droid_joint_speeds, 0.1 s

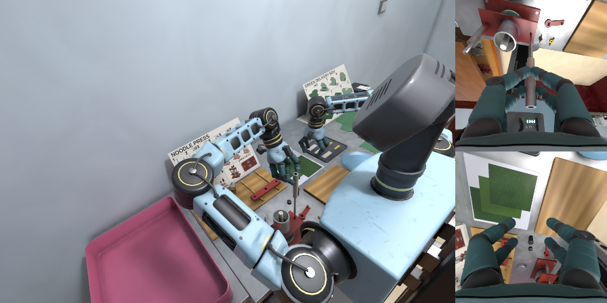R joints 104 68 -106 111 -87 85 30, 442 -299 176, 0 0 -100, -98 -22 0, 46, tips 18 -31 131, 19 31 131, -19 31 131, -19 -31 131. L joints 111 19 -96 99 -45 88 -2, 320 -15 291, -41 -8 -91, 18 -98 0, 0, tips 18 6 131, 19 -7 131, -19 -15 131, -19 15 131. Torso joints 691. Base. Camera -33 374 832, 71 -36 -61, -56 -81 -17

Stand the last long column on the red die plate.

[-0.01, 0.00, -0.01, 0.00, -0.01, -0.02, 0.00, 0.58, 0.000, 0.000, 0.000, 0.000, 0.000, 0.000, 0.000, 0.000, 0.000, 0.000, 0.000, 0.000, -0.22, 0.01, -0.22, 0.14, -0.25, -0.30, -0.04, 1.00, 0.000, 0.000, 0.000, 0.000, 0.000, 0.000, 0.000, 0.000, 0.000, 0.000, 0.000, 0.000, 0.008, 0.000, 0.000, 0.00]
